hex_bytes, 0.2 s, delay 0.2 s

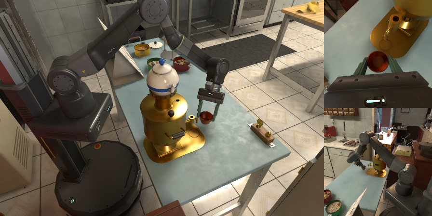R 173 662 653, -22 84 -50, -92 0 40, 58. Camera 722, -3 68 74, 100 4 0

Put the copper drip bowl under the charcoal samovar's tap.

8C187A8A27A9802884920
